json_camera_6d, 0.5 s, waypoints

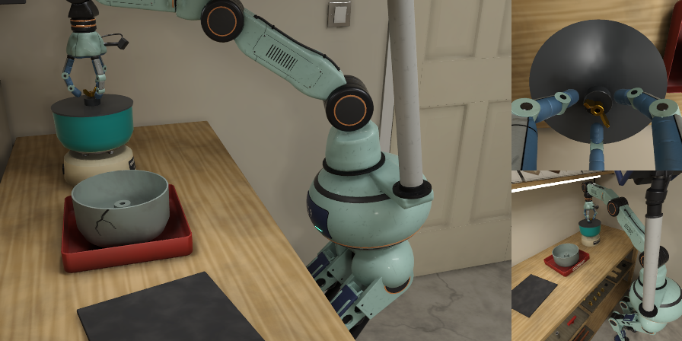R -418 -203 1400, 0 92 39, -28 38 -88, 50, tips 0 -33 146, 28 16 147, -28 16 146. Base. Camera 585, 0 -92 -38
{"arm": {"position": [-0.418, -0.203, 1.400], "rotation": [0.959, 0.111, -0.262, -0.284, 0.376, -0.882], "gripper": 0.050, "thumb": [0.000, -0.033, 0.146], "index": [0.028, 0.016, 0.147], "middle": [-0.028, 0.016, 0.146]}, "base": [0.000, 0.000, 0.000]}

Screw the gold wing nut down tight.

{"arm": {"position": [-0.418, -0.203, 1.399], "rotation": [0.692, -0.285, 0.664, 0.722, 0.273, -0.636], "gripper": 0.027, "thumb": [0.000, -0.021, 0.147], "index": [0.017, 0.010, 0.147], "middle": [-0.018, 0.011, 0.147]}, "base": [0.000, 0.000, 0.000]}
